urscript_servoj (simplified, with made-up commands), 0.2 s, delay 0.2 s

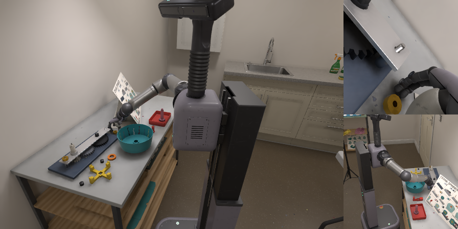R joints 84 78 65 99 -138 -38 71, 488 -378 16, 0 0 -100, 94 -33 0, 42, tips 13 12 104, 20 66 105, 5 67 105, -8 34 55. Torso joints 791. Base. Camera 136 623 688, 0 -88 -47, -100 -1 3
servoj([1.4641, 1.3666, 1.1332, 1.7299, -2.4142, -0.6625, 1.2356])
rq_move(122)
set_thumb([0.013, 0.012, 0.104])
set_index([0.020, 0.066, 0.105])
set_middle([0.005, 0.067, 0.105])
set_ring([-0.008, 0.034, 0.055])
set_torso([0.791])
set_base([0.000, 0.000, 0.0000])

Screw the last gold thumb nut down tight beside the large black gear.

rq_move(171)
set_thumb([0.013, 0.020, 0.104])
set_index([0.019, 0.057, 0.105])
set_middle([0.005, 0.058, 0.105])
set_base([0.000, 0.000, 0.0001])
